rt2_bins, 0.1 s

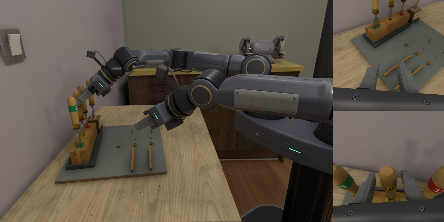R 714 -419 207, 78 -22 -58, -27 -96 0, 44. L 594 -139 192, 32 -77 -55, -92 -38 0, 31. Base. Camera 833 378 436, -48 -80 -35, -85 52 -3

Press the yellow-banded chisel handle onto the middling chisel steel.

0 123 130 132 128 128 128 153 128 128 128 128 128 128 183 128 128 128
